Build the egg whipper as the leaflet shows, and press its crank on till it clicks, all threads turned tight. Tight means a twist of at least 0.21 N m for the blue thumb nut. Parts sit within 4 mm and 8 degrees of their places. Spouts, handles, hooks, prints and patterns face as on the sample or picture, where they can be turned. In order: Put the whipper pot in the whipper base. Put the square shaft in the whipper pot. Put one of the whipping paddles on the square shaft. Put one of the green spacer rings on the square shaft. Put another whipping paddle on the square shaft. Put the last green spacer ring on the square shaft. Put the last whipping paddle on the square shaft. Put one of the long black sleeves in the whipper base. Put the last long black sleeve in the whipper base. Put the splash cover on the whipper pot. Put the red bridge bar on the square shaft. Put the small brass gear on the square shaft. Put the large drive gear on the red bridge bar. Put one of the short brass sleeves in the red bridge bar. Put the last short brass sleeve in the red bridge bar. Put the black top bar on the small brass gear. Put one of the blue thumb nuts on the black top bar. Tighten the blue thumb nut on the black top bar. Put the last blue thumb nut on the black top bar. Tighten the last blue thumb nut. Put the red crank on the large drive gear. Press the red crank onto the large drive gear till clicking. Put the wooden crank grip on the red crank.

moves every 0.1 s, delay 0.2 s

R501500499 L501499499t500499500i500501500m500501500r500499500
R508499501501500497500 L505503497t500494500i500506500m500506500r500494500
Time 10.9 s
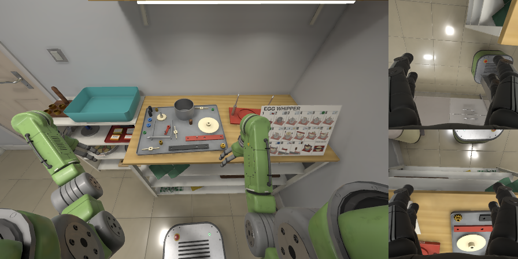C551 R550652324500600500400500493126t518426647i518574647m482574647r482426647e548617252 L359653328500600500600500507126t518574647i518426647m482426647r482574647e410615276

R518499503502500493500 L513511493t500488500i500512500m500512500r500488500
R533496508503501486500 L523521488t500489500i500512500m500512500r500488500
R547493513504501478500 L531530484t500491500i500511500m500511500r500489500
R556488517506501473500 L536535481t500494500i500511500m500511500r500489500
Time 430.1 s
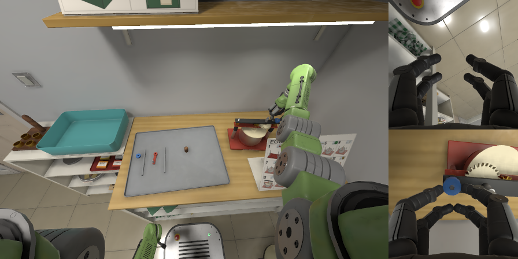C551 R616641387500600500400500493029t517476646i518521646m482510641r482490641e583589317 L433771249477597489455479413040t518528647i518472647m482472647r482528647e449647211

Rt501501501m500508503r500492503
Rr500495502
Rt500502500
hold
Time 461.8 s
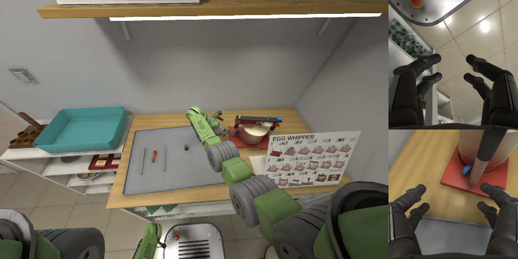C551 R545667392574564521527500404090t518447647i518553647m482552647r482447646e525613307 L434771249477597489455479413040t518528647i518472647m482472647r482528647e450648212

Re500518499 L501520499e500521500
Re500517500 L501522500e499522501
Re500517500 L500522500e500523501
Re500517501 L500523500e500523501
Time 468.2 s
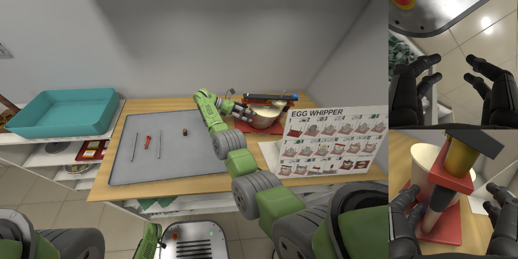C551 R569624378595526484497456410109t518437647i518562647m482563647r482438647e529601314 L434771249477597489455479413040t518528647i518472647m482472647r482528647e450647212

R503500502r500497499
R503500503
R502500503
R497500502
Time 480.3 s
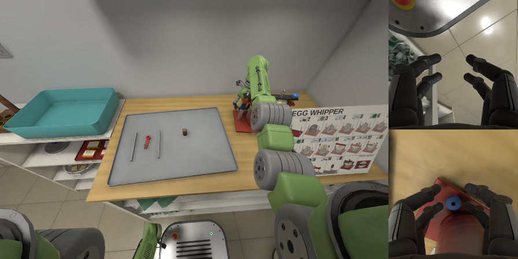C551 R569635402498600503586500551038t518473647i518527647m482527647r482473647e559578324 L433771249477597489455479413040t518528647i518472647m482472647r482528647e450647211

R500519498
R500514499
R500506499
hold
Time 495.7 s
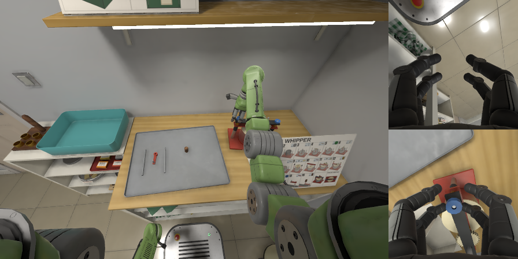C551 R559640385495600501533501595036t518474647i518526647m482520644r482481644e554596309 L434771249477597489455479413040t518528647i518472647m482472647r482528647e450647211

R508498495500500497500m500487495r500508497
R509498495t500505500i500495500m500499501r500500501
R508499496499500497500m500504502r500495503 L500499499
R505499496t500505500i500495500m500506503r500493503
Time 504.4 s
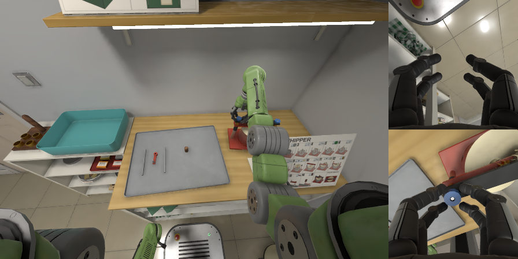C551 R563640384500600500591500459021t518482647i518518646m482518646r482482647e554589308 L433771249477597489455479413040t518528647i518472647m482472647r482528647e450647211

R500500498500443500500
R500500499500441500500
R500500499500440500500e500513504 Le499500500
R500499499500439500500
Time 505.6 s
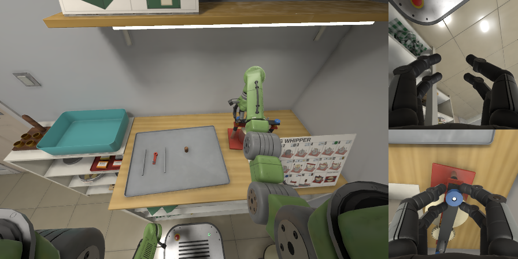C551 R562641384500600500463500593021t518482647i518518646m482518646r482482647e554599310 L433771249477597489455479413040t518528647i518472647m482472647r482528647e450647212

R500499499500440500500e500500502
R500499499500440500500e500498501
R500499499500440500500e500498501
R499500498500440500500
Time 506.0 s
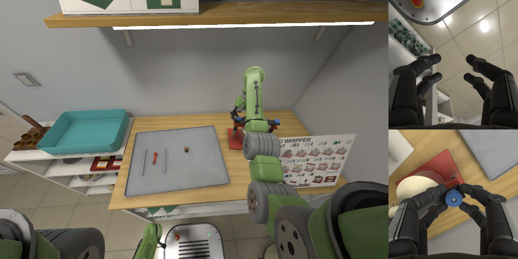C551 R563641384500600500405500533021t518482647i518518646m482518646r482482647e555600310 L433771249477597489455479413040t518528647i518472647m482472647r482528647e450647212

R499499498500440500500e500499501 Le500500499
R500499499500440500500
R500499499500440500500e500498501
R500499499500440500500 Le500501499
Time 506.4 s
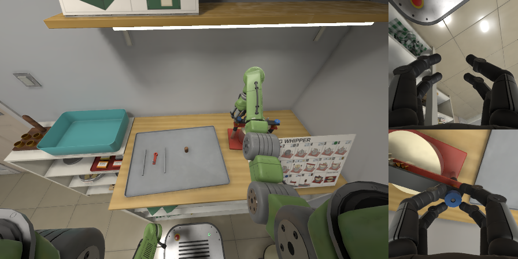C551 R562641384500600500414500450021t518482647i518518646m482518646r482482647e554600310 L433771249477597489455479413040t518528647i518472647m482472647r482528647e450647212

R499499498500440500500e499500501
R499499499500440500500e499499501
R500498499500441500500
R500500498500444500500t500503500i500498500m500498500r500503500
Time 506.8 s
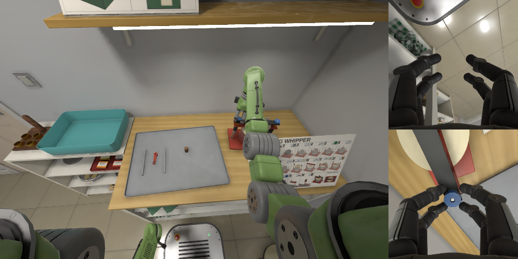C551 R563641384500600500482500402021t518482647i518518646m482518646r482482647e554600310 L433771249477597489455479413040t518528647i518472647m482472647r482528647e450647212

R500499499501464500500t500505500i500495500m500495500r500505500
R500499499500486500500r500505500
Rt500505500i500495500m500495500r500505500
R500499499500500500500t500501499i500498499m500498499r500503499
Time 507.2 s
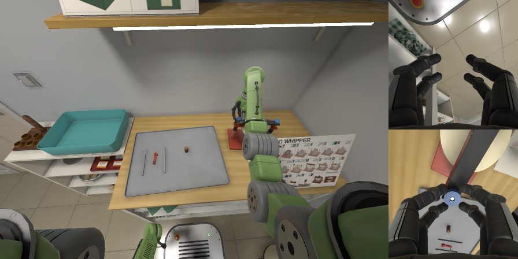C551 R563641384500600500544500410015t518485647i518516646m482515647r482485647e555602311 L433771249477597489455479413040t518528647i518472647m482472647r482528647e450647212

Rt500505498i500493497m500493497r500508497
Rt500507497i500491496m500491496r500510496
Rt500504499i500495499m500495499r500505498
R500499498r500504499
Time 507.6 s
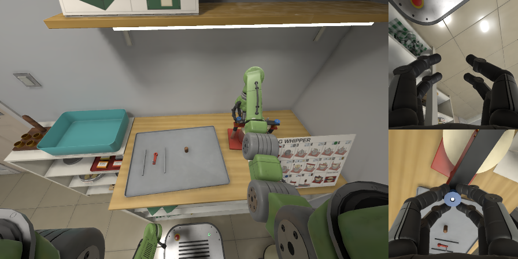C551 R563641384500600500545500411006t518489646i518510645m482510645r482490646e555602311 L433771249477597489455479413040t518528647i518472647m482472647r482528647e450647212

Rt500503499i500497499m500497499r500505498
R500499498500504500500t500504498i500495498m500495498r500507497
R500499498500524500500m500495498
R500499498501547500500t500504499
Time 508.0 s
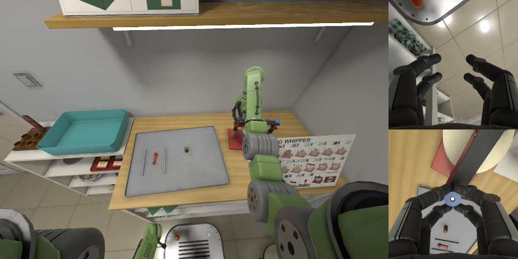C551 R563641384500600500543500410001t519491645i518508644m482508645r482491645e555602311 L433771249477597489455479413040t518528647i518472647m482472647r482528647e450647212

R500499498500559500500r500506498
R500499498500561500500t500504499i500495498m500494498r500507497
R500499499500561499500t499506498i500493498m500493498r500509497
R500499499500561499500i500492497m500492497r500510496
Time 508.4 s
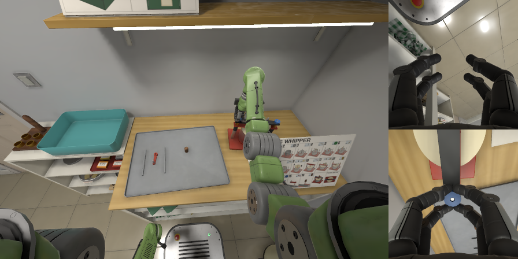C551 R563641384500600500469500405000t519492645i518507644m482507644r482492645e555598309 L434771249477597489455479413040t518528647i518472647m482472647r482528647e450647212

R501499498500561500500i500494498m500493497r500508497
R501499498501561500500t500503499i500496499m500496498r500505498
R501499498500562500500t500501499i500498499m500498499r500503499e500494499
R500499498500562500500i500499500m500499500r500501500e500499501
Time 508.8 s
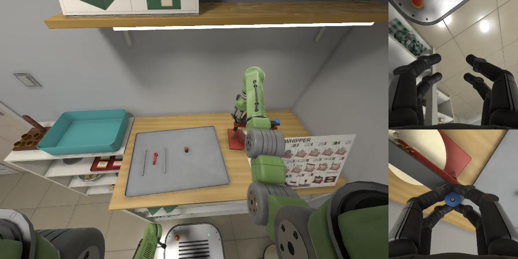C551 R563641384500600500407500463000t519492645i518507645m482507645r482493645e554593308 L434771249477597489455479413040t518528647i518472647m482472647r482528647e450647212

R501499498500561500500t499500500i500500501m500499500r500501500
R500499497500561500500i500501500m500500501r500499500e500499500
R500499497500561500500t500499500i500501500e500503501
R500500498500561500500t500499500e500503501
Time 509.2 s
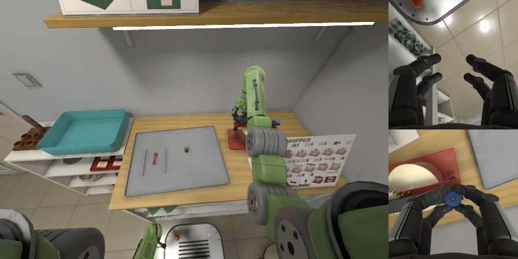C551 R563641384500600500412500548000t518492646i518508646m482509646r482493646e554591308 L434771249477597489455479413040t518528647i518472647m482472647r482528647e450647211

R500500498500562500500m500500499e500500500
R500500498500562500500t500499501r500498501e500500500
R500500498500561500500i500501501m500501500e500501500
R500500498500561500500t500501500i500498500m500497500r500501500e500500500
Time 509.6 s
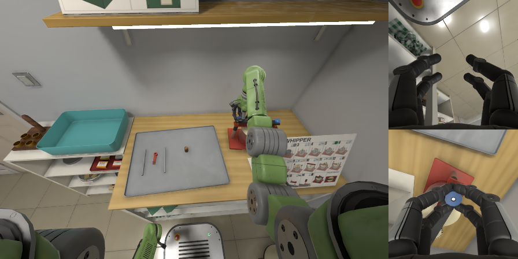C551 R563640384500600500481500598002t519491646i518509645m482509646r482493645e554591308 L434771249477597489455479413040t518528647i518472647m482472647r482528647e450647211

R500500498500562500500e500501500
R500500498500561500500i500499500m500498500r500500499e500502500
R500500498500561500500r500499500e500501500
R500500498500562500500t499500500m500500499e500500500
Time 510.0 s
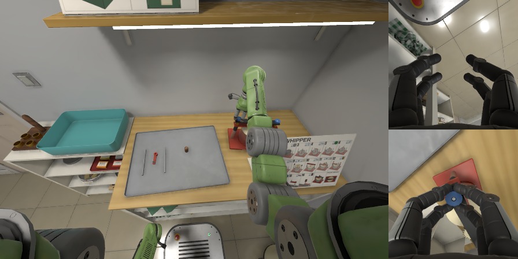C551 R563640384500600500564500577002t519491646i518509646m482509646r482492646e554591308 L434771249477597489455479413040t518528647i518472647m482472647r482528647e450647211

R500500498500562499500e500501500
R500500498500561499500i500501500
R500500498500561500500i500501500r500499500e500498500
R500500498501557500500
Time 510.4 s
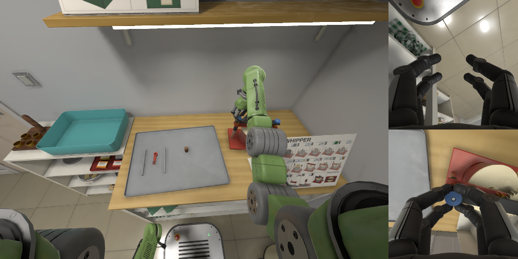C551 R563640384500600500600500500002t518490646i518508646m482509645r482492646e554590308 L434771249477597489455479413040t518528647i518472647m482472647r482528647e450647211

R500500498500537500500e500499500
R500499498500515500500m500500501 Le500498503
hold
Rt500501500i500500501r500501500
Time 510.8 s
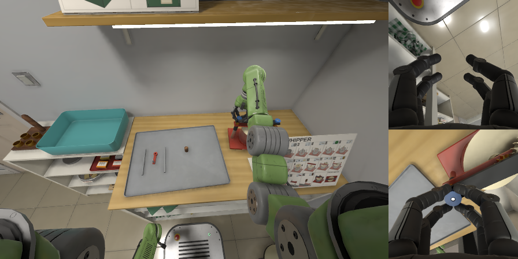C551 R563640384500600500585500447002t518490646i518508645m482509645r482491646e554589308 L433770249477597489455479413040t518528647i518472647m482472647r482528647e450647211

hold
Rt500499500i500503501m500502500r500498501
R500500498t500495500i500507501m500506500r500494501
Rt500493500i500510500m500509500r500492500
Rt500493500r500492500
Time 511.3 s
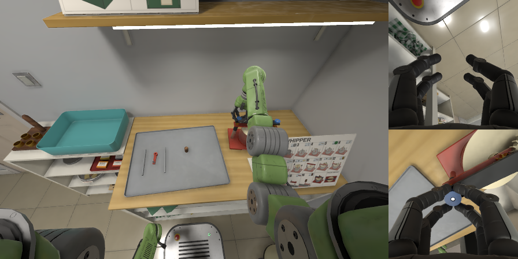C551 R563641384500600500585500448005t518489646i518510646m482510646r482490646e554590308 L433771249477597489455479413040t518528647i518472647m482472647r482528647e450647211

Rt500495500i500506500
Rt500498500i500502500
hold
hold
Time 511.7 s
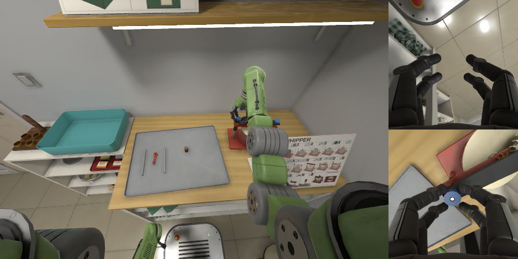C551 R563641384500600500585500448021t518481647i518518646m482518646r482482646e554590308 L433771249477597489455479413040t518528647i518472647m482472647r482528647e450647211

hold
R500499498500496500500
R500499498500476500500
R500499499500453500500e500511503 Le499500500
R499499499500441500500
R500499499500439500500
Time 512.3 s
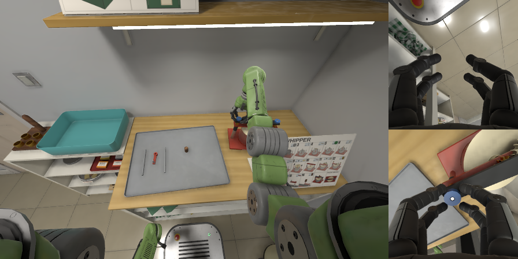C551 R563641384500600500595500468021t518481647i518518646m482518646r482482646e554592308 L433771249477597489455479413040t518528647i518472647m482472647r482528647e450647211

R500499499500439500500e500512504 Le500499500
R500499499500439500500
R500500499500438500500
R500500499500438500500
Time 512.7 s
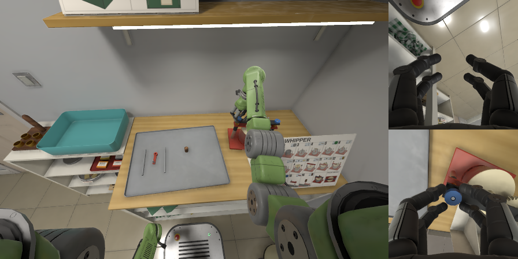C551 R563641384500600500585500552021t518481647i518518646m482518646r482482646e554597309 L433771249477597489455479413040t518528647i518472647m482472647r482528647e450647211

R500499499499439500500
R499499499499439500500e500501503
R499499499500439500500e500499501
R499499498500438500500e500499500
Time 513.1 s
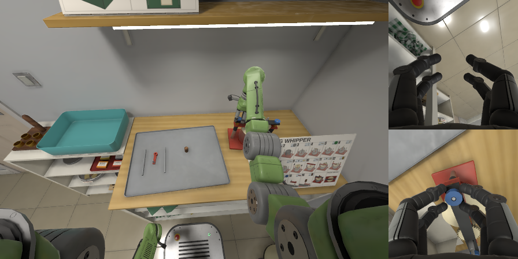C551 R563641384500600500514500599021t518481647i518518646m482518646r482482646e554599310 L433771249477597489455479413040t518528647i518472647m482472647r482528647e450647212

R500499498500439500500
R500499499500439500500e500500502
R500499499500438500500e500499501
R500499499500438500500e500498501
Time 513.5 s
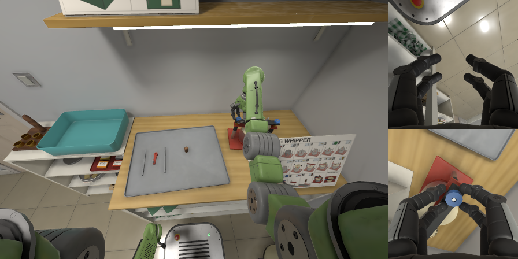C551 R563641384500600500432500574021t518481647i518518646m482518646r482482646e554600310 L433771249477597489455479413040t518528647i518472647m482472647r482528647e450647212

R500500498500439500500e500498500 Le500500500
R500499499500439500500
R500499499500438500500e500500501 Le500500499
R500499499500438500500
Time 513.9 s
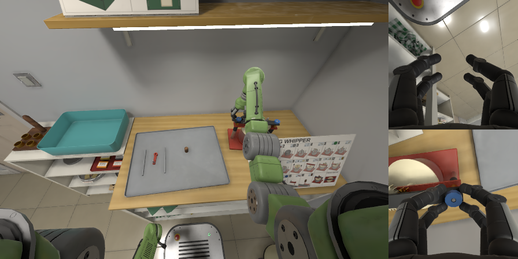C551 R563642384500600500400500495021t518481647i518518646m482518646r482482646e555600310 L433772249477597489455479413040t518528647i518472647m482472647r482528647e450647212

R499499498500439500500e500499500 Le500500499
R499499499500439500500e499499501
R499499499500439500500e500500501
R500499499500438500500e500501501
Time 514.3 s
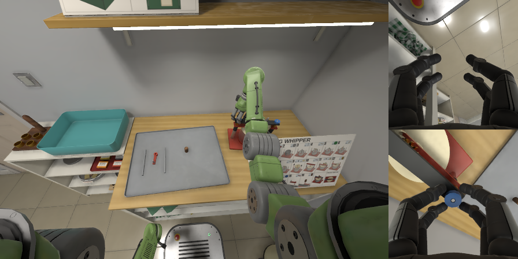C551 R563641384500600500441500420021t518481647i518518646m482518646r482482646e554600310 L433771249477597489455479413040t518528647i518472647m482472647r482528647e450647212

R500499498500438500500
R500499498500443500500t500503500i500498500m500498500r500502500
R500499499500463500500t500505500i500496500m500496500r500504500
hold
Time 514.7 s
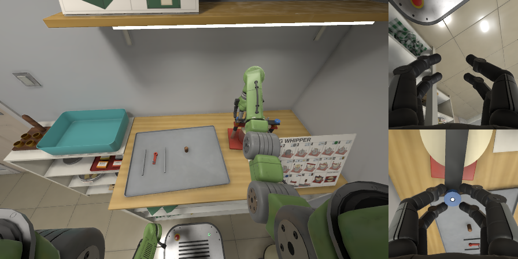C551 R563641384500600500524500403021t518482647i518518646m482518646r482482646e555601311 L433771249477597489455479413040t518528647i518472647m482472647r482528647e450647211

Rt500505500i500496500m500496500r500504500
Ri500496500m500496500r500504500
Rt500502499i500498499m500497499r500503499
Rt500505497i500494497m500493497r500507497
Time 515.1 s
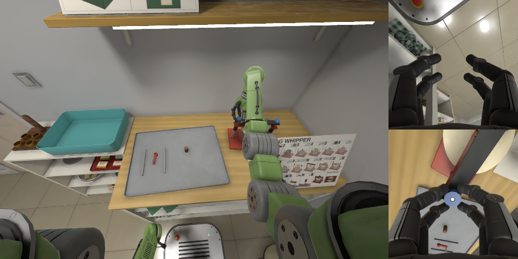C551 R563641384500600500545500411011t518487647i518514646m482514646r482486646e555602311 L433771249477597489455479413040t518528647i518472647m482472647r482528647e450647211

Rt500507497i500492496m500491496r500509496
Rt500503499i500497499m500497499r500503499
Rt500503499i500498500m500497499r500503499
R500499498501504500500t500503499i500498500m500497499
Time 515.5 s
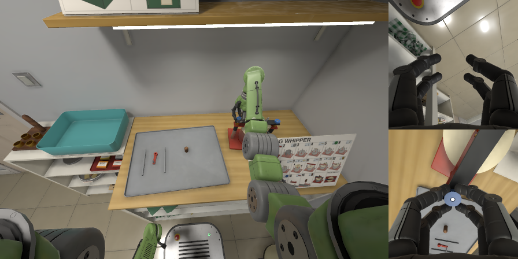C551 R563641384500600500545500411003t519489645i518509644m482509645r482491645e555602311 L433771249477597489455479413040t518528647i518472647m482472647r482528647e450647211

R500499498501524500500t500505498i500495498m500495498r500505498
R500499498500546500500
R500499498500558500500t500505498i500496498m500495498r500506498
R500499499500561500500i500495499m500494498r500507498
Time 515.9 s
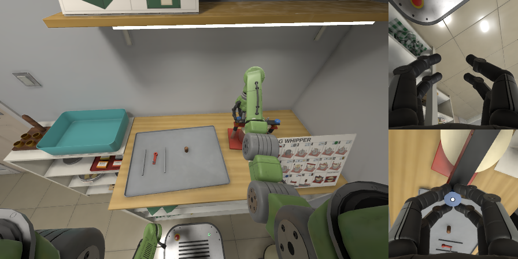C551 R563641384500600500524500403000t519491645i518507644m482508644r482491644e555600310 L433771249477597489455479413040t518528647i518472647m482472647r482528647e450647211

R500499499500562500500t500506498i500494498m500493497r500508497
R500499498500562500500i500493498m500492497r500508497
R500499498500561500500t499506498i500493497
R501499498500561500500i500493497m500492497r500508497
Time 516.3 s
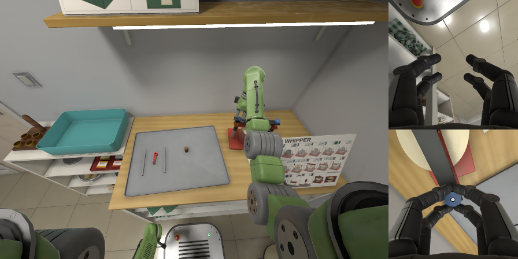C551 R563641384500600500441500419000t519492645i518506644m482507644r482493644e554595309 L434771249477597489455479413040t518528647i518472647m482472647r482528647e450647211

R501499498500561500500e500491499
R501499498500562500500t500504499i500495498m500494498r500506498e500496500
R500499498500562500500t500501500i500497500m500496499r500503499e500500501
R500499498500561500500i500499500m500498500r500501500e500500501
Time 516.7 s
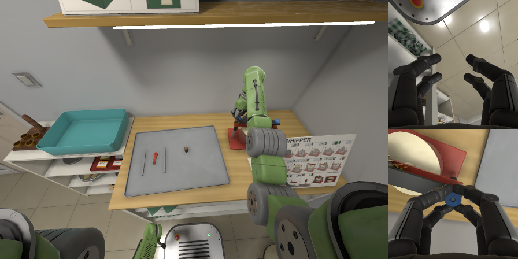C551 R563641384500600500400500494000t519493645i518506644m482507644r482494645e554591308 L434771249477597489455479413040t518528647i518472647m482472647r482528647e450647211

R500499498500561500500t499499500i500499500m500498500e500500501
R500499498500561500500i500500501m500499500r500500501e500501501
R500499498500562500500t500499500m500499500r500499500e500501501
R500500498500561500500t500499500i500501500r500499500e500500500
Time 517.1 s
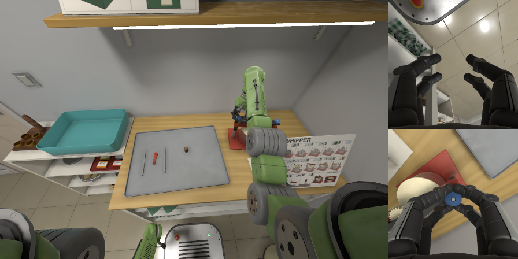C551 R563641384500600500432500573000t519492646i518507645m482508646r482493645e554592308 L433771249477597489455479413040t518528647i518472647m482472647r482528647e450647211

R500500497500561500500i500501500m500499500e500500500
R500500497500561500500m500501500r500499500e500501500
R500500498500562500500t500499501r500498501e500501501
R500500498500561500500e500501501
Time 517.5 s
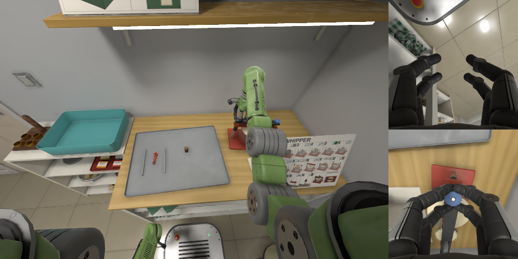C551 R563641384500600500513500599001t519491645i518508646m482509646r482493645e554591308 L434771249477597489455479413040t518528647i518472647m482472647r482528647e450647211

R500500498500561500500i500501501e500501501
R501500498500562500500e500501500
R501500498500562500500e500500500
R501500498500561500500i500501500e500501500
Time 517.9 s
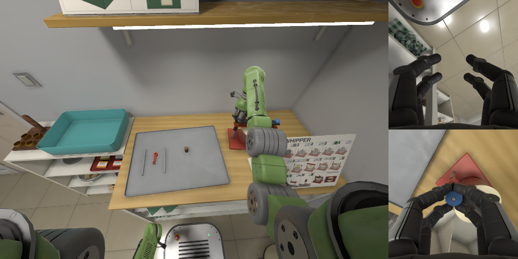C551 R562641384500600500585500553002t519491646i518509646m482510646r482492646e554591308 L434771249477597489455479413040t518528647i518472647m482472647r482528647e450647211

R500500498500561500500
R500500498500557499500e499497500
R500500498500537499500
R500500498500515500500
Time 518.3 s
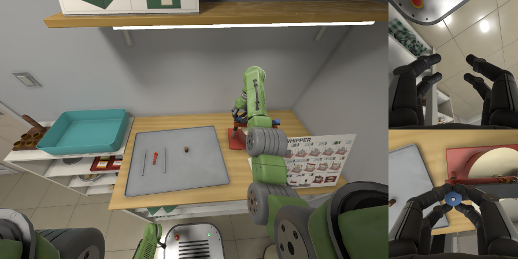C551 R563641384500600500595500468002t519490647i518508645m482510646r482491646e554590308 L434771249477597489455479413040t518528647i518472647m482472647r482528647e450647211

hold
hold
hold
Rt499498500i500503501m500502500r500498500
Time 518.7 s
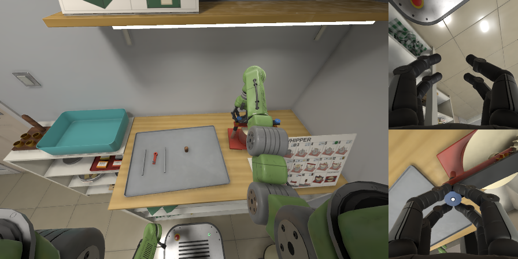C551 R563641384500600500585500448002t519490647i518508645m482510646r482491646e554590308 L434771249477597489455479413040t518528647i518472647m482472647r482528647e450647211

Rt499494500i500507501m500506501r500494500
Rt500492500i500509501m500508501r500492500
Rt500493500i500509501r500492501
hold
Rt500499500i500502500
hold
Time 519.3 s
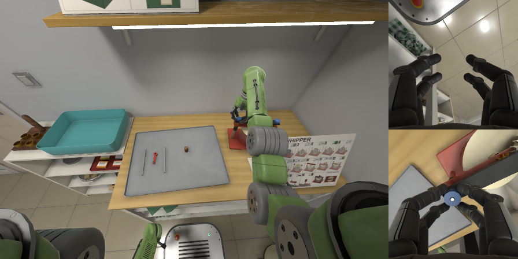C551 R563641384500600500585500448019t518482647i518517647m482517647r482483646e554590308 L433771249477597489455479413040t518528647i518472647m482472647r482528647e450647211

hold
hold
R500499498500496500500
R500499498500476500500
R500499499500453500500
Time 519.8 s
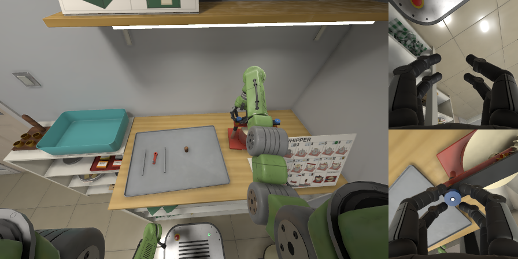C551 R563641384500600500586500450020t518482647i518518647m482518647r482482647e554590308 L433771249477597489455479413040t518528647i518472647m482472647r482528647e450647211

R499499499500441500500e500514503 Le500500501
R499499499500439500500
R500500499500439500500
R500499499500439500500
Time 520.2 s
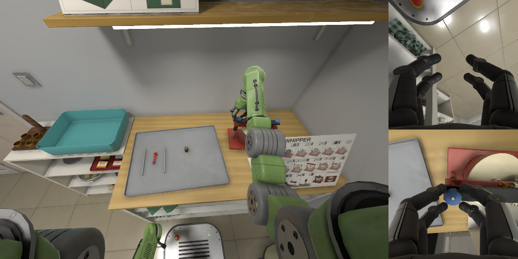C551 R563641384500600500597500523020t518482647i518518647m482518647r482482647e554595309 L433771249477597489455479413040t518528647i518472647m482472647r482528647e450647211

R500499499500439500500e501512504 Le500499500
R500499499500438500500
R500499499500438500500e500505503
R500499499499439500500
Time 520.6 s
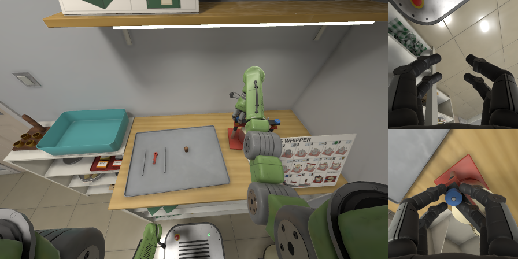C551 R563641384500600500545500589020t518482647i518518647m482518647r482482647e554599310 L433771249477597489455479413040t518528647i518472647m482472647r482528647e450647211

R500499498499439500500e500499502
R499499498500439500500e500499501
R499499499500439500500e500499500
R500500499500439500500e500500501
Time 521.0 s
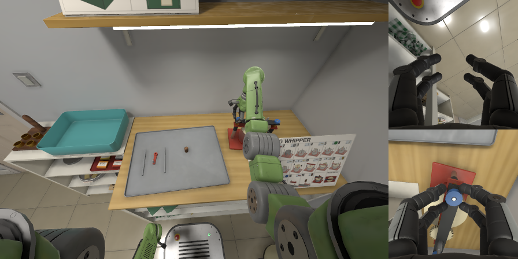C551 R563641384500600500460500591020t518482647i518518647m482518647r482482647e554600310 L433771249477597489455479413040t518528647i518472647m482472647r482528647e450647212

R500499499500438500500e500500502
R500499499500438500500e500500501
R500499499500438500500e500498501
R500499498500439500500
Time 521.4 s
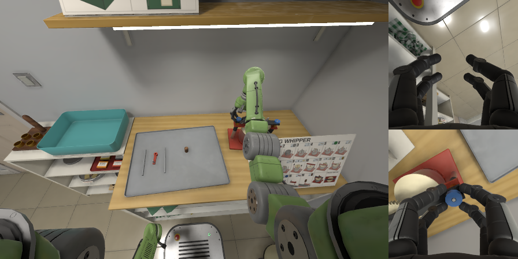C551 R563641384500600500404500527020t518482647i518518647m482518647r482482647e554600310 L433771249477597489455479413040t518528647i518472647m482472647r482528647e450647212

R500499498500439500500e500500501 Le500500500
R499500499500439500500e500500502
R499499499500439500500e499499502
R499499499500438500500e499501501
